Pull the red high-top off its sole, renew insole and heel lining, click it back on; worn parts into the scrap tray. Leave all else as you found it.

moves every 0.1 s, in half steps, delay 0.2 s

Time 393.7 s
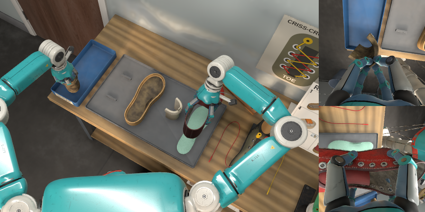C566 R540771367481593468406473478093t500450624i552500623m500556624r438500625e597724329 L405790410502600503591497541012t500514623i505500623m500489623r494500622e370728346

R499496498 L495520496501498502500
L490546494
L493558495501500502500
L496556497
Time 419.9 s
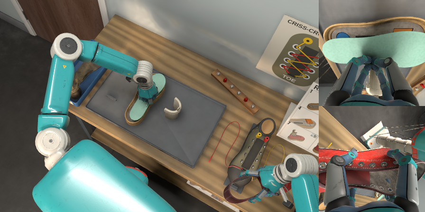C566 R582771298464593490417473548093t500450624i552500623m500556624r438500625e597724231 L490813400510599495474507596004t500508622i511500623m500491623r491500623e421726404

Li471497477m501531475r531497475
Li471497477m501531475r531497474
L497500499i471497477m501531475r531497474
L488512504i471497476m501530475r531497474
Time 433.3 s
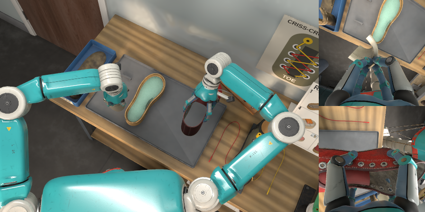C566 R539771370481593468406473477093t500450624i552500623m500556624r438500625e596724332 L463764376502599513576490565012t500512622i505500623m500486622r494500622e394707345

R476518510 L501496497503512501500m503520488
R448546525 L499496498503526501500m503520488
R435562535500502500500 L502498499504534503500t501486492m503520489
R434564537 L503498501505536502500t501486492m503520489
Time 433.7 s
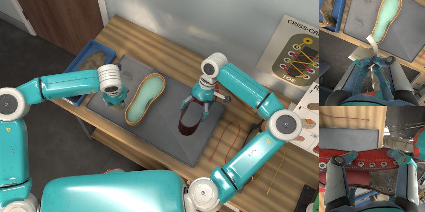C566 R535774371482593468406473477093t500450624i552500623m500556624r438500625e594725334 L463764375502599514579490560012t500512622i505500623m500486622r494500622e393707344

R436564534 L504496498505536502500m503520488
R434564533e445530549 L500496496505534502500t501486492m503520488
R432564534502502499500 L499498498504534503500t501486492m503520488r520500487
R433564535 L499498498504534503500t501486492m503520488
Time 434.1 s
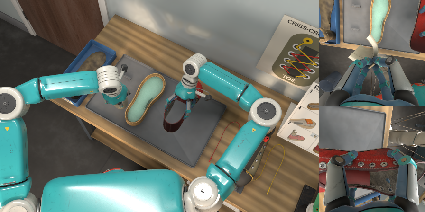C566 R520789380481593467406473477093t500450624i552500623m500556624r438500625e584733347 L463764376505599516593490536012t500512622i505500623m500486622r494500622e392709345

R435558535 L501498497504534500500t501486492m503520488
R432546534 L501496497504534500500t501486492m503520488
R433532531 L497496499505534502500t501486492m503520488r520500486
R437520531 L497496499504534503500t501486492m503520488
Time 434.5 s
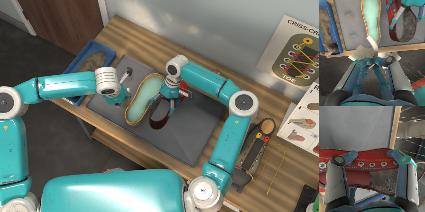C566 R506803388482593468406474478093t500450624i552500623m500556624r438500625e570740356 L464764376508598518599490511012t500512622i505500623m500486622r494500623e390710346

R441510529 L501496497504534503500t501486491m503520487
R442502526 L501498497505534502500t501486491m503520487
R442500526e431504511 L499498498505534502500t501486491m503520488
R444500527e428502509 L499496498505534502500m503520488
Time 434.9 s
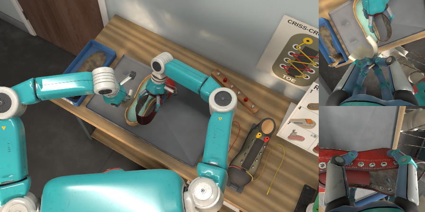C566 R492808396481593468406474478093t500450624i552500623m500556624r438500625e555746362 L463764376511598519598491484012t500512622i505500623m500486622r494500623e388712347

R458500520 L501496497505536502500t501486492m503520488
R476498510 L501496497504534503500t501486492i477500483m503520488
R488496504 L501498497503522501500t501486492m503520488
R496496500 Lm503520488
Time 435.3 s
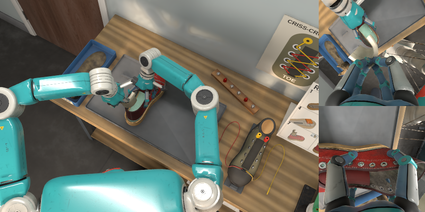C566 R482808401482593468406474478093t500450624i552500623m500556624r438500625e540747364 L463764376515597519591494459012t500512622i505500623m500486622r494500623e386714347

L501496497500502500500m503520488
Lt501486491m503520488
Lt501486491m503520488
Lm503520488
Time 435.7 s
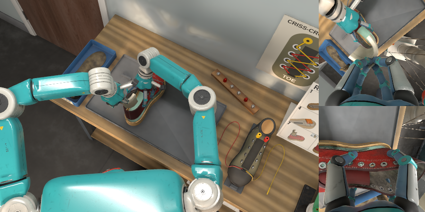C566 R481808401481593468406474478093t500450624i552500623m500556624r438500625e538748365 L463764376516597518588494452012t500512622i505500623m500486622r494500623e385715347

Lt501486492m503520488
Lt501486492m503520488
L501498497t501486492m503520488
L501506497508500498500t501486492m503520488
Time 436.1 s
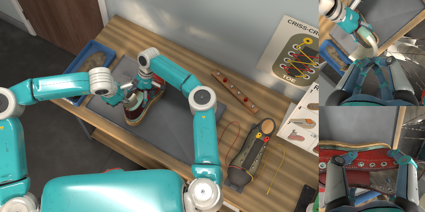C566 R481808401481593468406474478093t500450624i552500623m500556624r438500625e538748365 L463764376516597518588494452012t500512622i505500623m500486622r494500623e386714347

L501518497515500494500m503520488
L501526497513500495500m503520488
L501528497t501486491m504520488
L499518494t501486491m504520488
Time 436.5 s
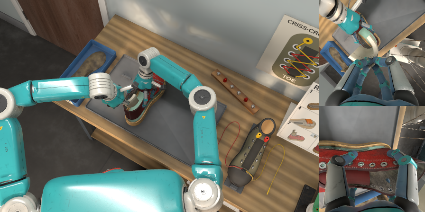C566 R481808401481593468406474478093t500450624i552500623m500556624r438500625e538748365 L464767376518595525588496452012t500512622i505500623m500486622r494500623e384715347

L493508488m504520488
R499496498 L492502484t501486492i476500483m504520488
L493502486498500501500t501486492m504520488
L501504497493500504500t501486492m504520488
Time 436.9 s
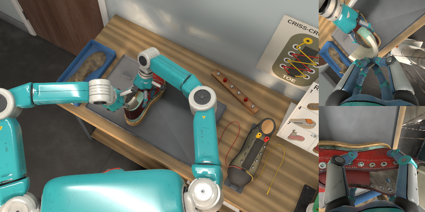C566 R481808401481593468406474479093t500450624i552500623m500556624r438500625e538748365 L463771375519595526588496452012t500512622i505500623m500486622r494500623e383717348

L506506508489500506500t501486492m504520488
L509508513487500509500t501486492m504520488
L510510515487502509500t501486492m504520489
L512514514484502508500t501486492m504520489
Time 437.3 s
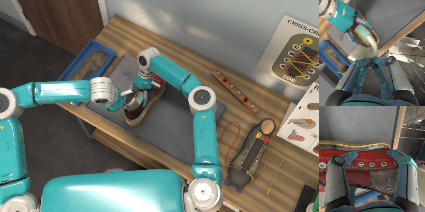C566 R481808401481593468406474479093t500450624i552500623m500556624r438500625e538748365 L463772375516597520588496452012t500512622i505500623m500486622r494500623e384718348

L512518514482500509500t501486492m504520488
L508524511486500507500t501486492m504520488
L508530507489500506500t501486492m504520488
L505534502t501486492m504520488
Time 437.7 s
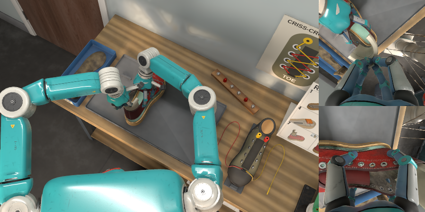C566 R481808401481593468406474478093t500450624i552500623m500556624r438500625e538748365 L466777378509599508588496452012t500512622i505500623m500486622r494500623e392721350

L502538499t501486492m504520488
L501534497t501486492m504520488
L501524497t501486492m504520488e504508503
L502518499t501486492m504520488
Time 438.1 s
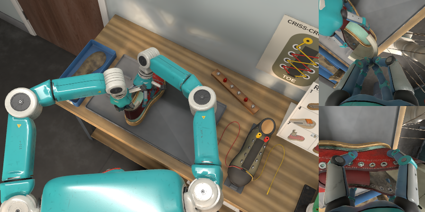C566 R481808401481593468406474478093t500450624i552500623m500556624r438500625e538748364 L466785379507600505588496452012t500512622i505500623m500486622r494500623e395726352

L501518497t501486492m504520488
L501514497t501486492m504520488
L501508497t501486492m504520488
Lt501486492m504520488r519500487
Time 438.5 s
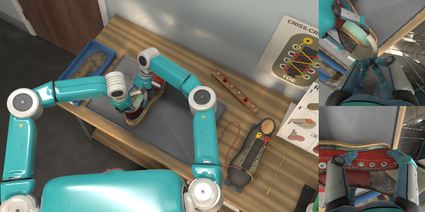C566 R481808401481593468406474478093t500450624i552500623m500556624r438500625e538748365 L467790379507600505588496452012t500512622i505500623m500486622r494500623e395728352

Lt501486492m504520488
Lt501486492m504520488
Lt501486492m504520488
Lt501486492m504520488
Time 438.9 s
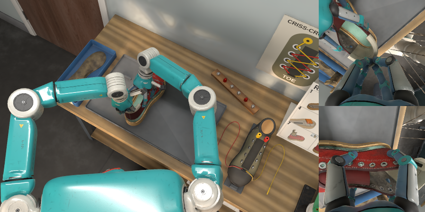C566 R481808401482593468406474478093t500450624i552500623m500556624r438500625e538748365 L467791379507600505588496452012t500512622i505500623m500486622r494500623e395729352

Lt501486492m504520488
Lt501486492m504520488
Lt501486492m504520488
L499498498t501488493i479500486m502518490r517500489
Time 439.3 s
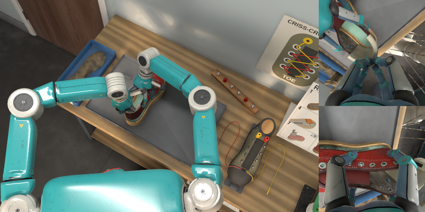C566 R481808401482593468406474478093t500450624i552500623m500556624r438500625e538748365 L467791379507600505588496452012t500512622i505500623m500486622r494500623e395729352

Lt500495497i491500495m502508496r507500496
Lt500501500i501500500m500499500r499500500
Lt500502500i502500500m500498500r498500500
Lt500503500i503500500m500497500r497500500
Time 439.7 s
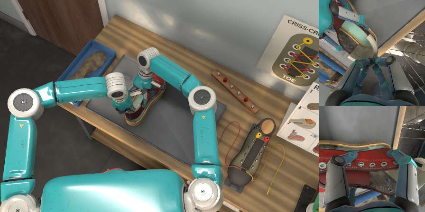C566 R481808401482593468406474478093t500450624i552500623m500556624r438500625e538748365 L467791379507600505588496452014t500513622i506500624m500486622r493500623e395729352

Lt500504500i503500500m500496500r496500500
Lt500510500i516500499m500490500r486500500
Lt500507500i516500499m500493500
Li512500499m500496500
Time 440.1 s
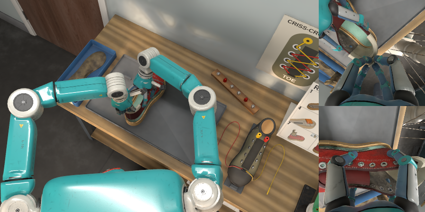C566 R481808401481593468406474479093t500450624i552500623m500556624r438500625e538748365 L467791379507600505588496452021t500517622i510500624m500482623r489500623e395729352

hold
hold
hold
L499472498r499500500
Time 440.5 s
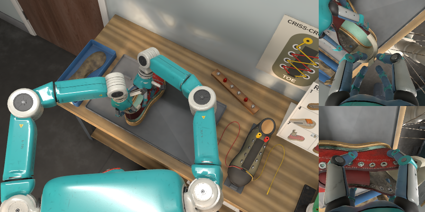C566 R481808401481593468406474478093t500450624i552500623m500556624r438500625e538748365 L467791379507600505588496452033t500523622i523500623m500477623r478500623e395729352

L492448497
L475446495
R501496497499500498500 L453456493
R501502497494498489500 L428468493
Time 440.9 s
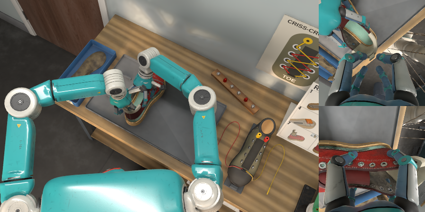C566 R481808401481593468406474478093t500450624i552500623m500556624r438500625e538748365 L465784379507600505588496452033t500523622i523500623m500477623r477500623e394726352

R501508497491498482500 L410476493
R499510498493498488500 L401480491
R501510497 L397480489
R501510497 L397480489
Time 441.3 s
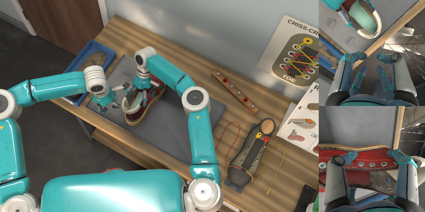C566 R481810401489593464404480479093t500450624i552500623m500556624r438500625e533749364 L449778378508600505588496452033t500523622i523500623m500477623r477500623e380722349

R497506499 L404482490e424490459
R494502501 L440488493
R496502502502500504500
R502504499505500509500
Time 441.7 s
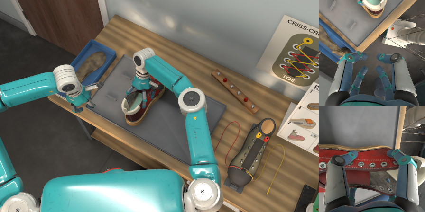C566 R481812401490592463404481478093t500450624i552500623m500556624r438500625e530751364 L427775376508600505588496452033t500523622i523500623m500477623r477500623e361721341

R505504497507502510500
R504502495507502510500
R504504495505500509500
R503502496
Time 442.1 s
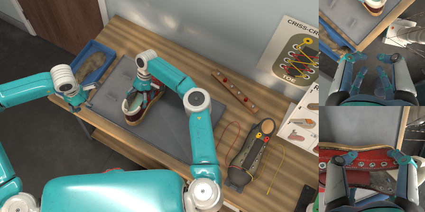C566 R481814401485593467405476478093t500450624i552500623m500556624r438500625e534751364 L427774376507600505588496452033t500523622i523500623m500477623r477500623e359720340

L499498498
hold
hold
R499504498
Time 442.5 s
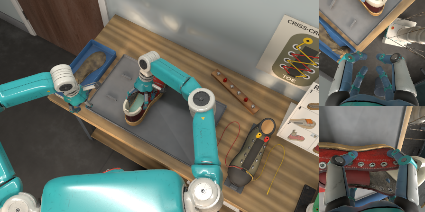C566 R481814401482593468406474478093t500450624i552500623m500556624r438500625e538751364 L427775376507600505588496452033t500523622i523500623m500477623r477500623e359720340

R501510497
R501514497
R502518499
R502522499
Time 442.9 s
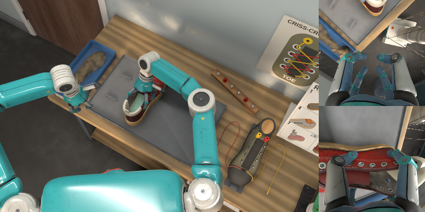C566 R481814401481593468406474478093t500450624i552500623m500556624r438500625e538752364 L427774376507600505588496452033t500523622i523500623m500477623r477500623e359720339

R502524499
hold
hold
R501514497
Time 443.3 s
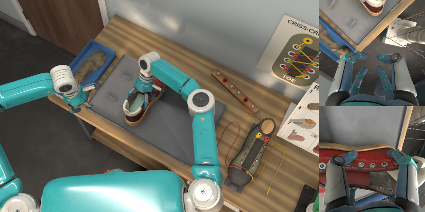C566 R482815401481593468406473478093t500450624i552500623m500556624r438500625e538752364 L427774376507600505588496452033t500523622i523500623m500477623r477500623e359720339

R501504497
R502496499
R502490499
R501486497
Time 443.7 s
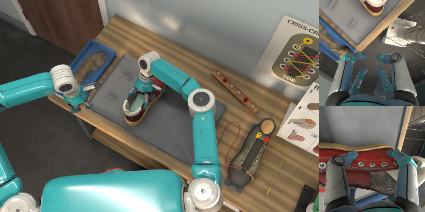C566 R482815401481593468406474478093t500450624i552500623m500556624r438500625e538752364 L427775376507600505588496452033t500523622i523500623m500477623r477500623e359720340

R499484498
R499486498
R500490500
hold
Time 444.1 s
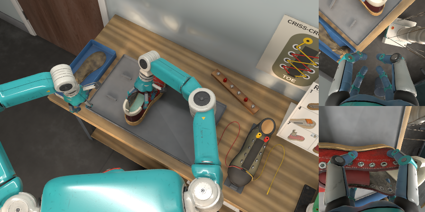C566 R482814401482593468406474478093t500450624i552500623m500556624r438500625e538751364 L427775376507600505588496452033t500523622i523500623m500477623r477500623e359720339

hold
hold
R499498498
R501502497
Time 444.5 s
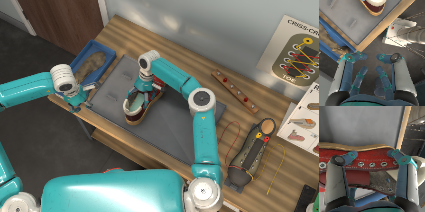C566 R482813401482593468406474478093t500450624i552500623m500556624r438500625e538751364 L427775376507600505588496452033t500523622i523500623m500477623r477500623e359720339

R501504497
R501504497
hold
hold
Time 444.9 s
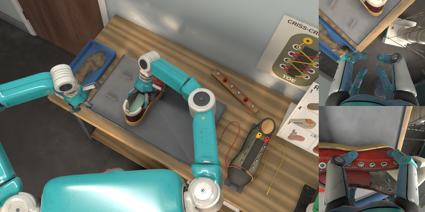C566 R482815401482593468406474477093t500450624i552500623m500556624r438500625e538752364 L427775376507600505588496452033t500523622i523500623m500477623r477500623e359720339

hold
Rt500521498i460500492m500459494r544500497
Rt500502503i485500502m500483502r520500503
R499498498t500479499i517500500m500513499r492500498
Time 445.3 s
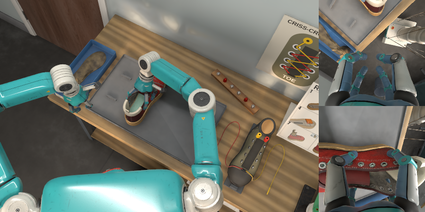C566 R482815401482593468406474477093t500450624i552500623m500556624r438500625e538752364 L427775376507600505588496452033t500523622i523500623m500477623r477500623e359720339

R499496498t500472495i527500495m500523495r483500494
R501498497t500471491i530500492m500526492r481500493
Rt500485494i518500493m500517494
R501494497t500495498i506500498m500505498r495500498
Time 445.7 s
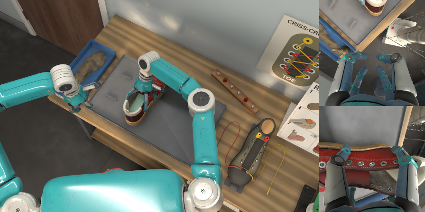C566 R481814401482593468406474477119t500433624i564500624m500565624r432500623e538752364 L427775376507600505588496452033t500523622i523500623m500477623r477500623e359720339

R500492500e498492501
R501482502t500502501i499500501e498484501
R504468503r501500500
R505456504i499500500
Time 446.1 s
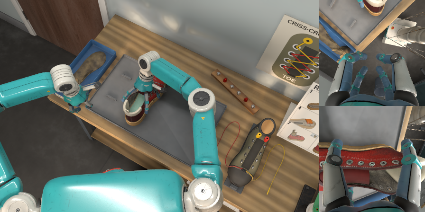C566 R482814401482593468406474477126t500419619i581500619m500581619r419500619e538751364 L427775376507600505588496452033t500523622i523500623m500477623r477500623e359720339

R503448505
R504440507
R505436506
R513438500
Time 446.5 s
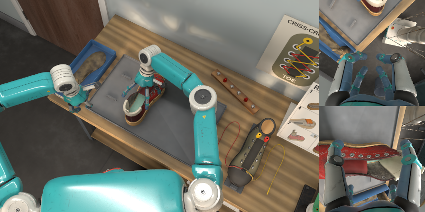C566 R482804403482593468406474477126t500420619i580500619m500580619r420500619e538747365 L427775376507600505588496452033t500523622i523500623m500477623r477500623e359720339

R524442490
R537450471e557464493 Le500500500
R548454459
R560460446
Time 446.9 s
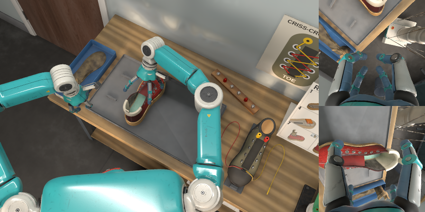C566 R486792402482593468406474477126t500420619i580500619m500580619r420500619e542740364 L427775376507600505588496452033t500523622i523500623m500477623r477500623e359720339

R567464438
R568466437
R568466437
R570464436e581472453
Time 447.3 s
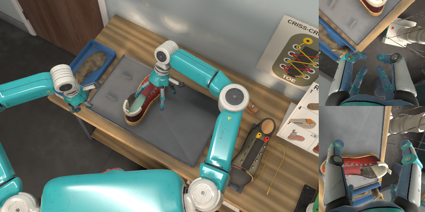C566 R499784390482593469406474477126t500420619i580500619m500580619r420500619e561733360 L427775376507600505588496452033t500523622i523500623m500477623r477500623e359720339

R570464436
R567464435
R563468440
R539480463
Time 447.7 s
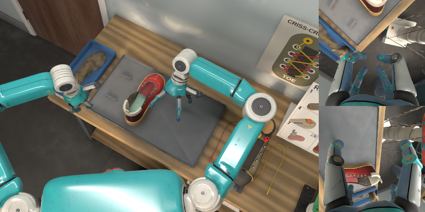C566 R514777376482593469406474477126t500420619i580500619m500580619r420500619e579728349 L427775376507600505588496452033t500523622i523500623m500477623r477500623e359720339

R513490486
hold
hold
hold
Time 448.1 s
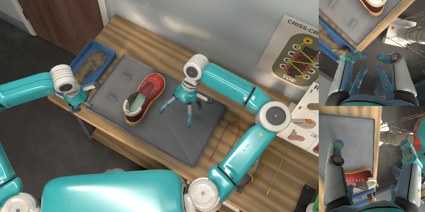C566 R521774370482593468406474477126t500420619i580500619m500580619r420500619e588726342 L427775376507600505588496452033t500523622i523500623m500477623r477500623e359720339

hold
hold
hold
hold
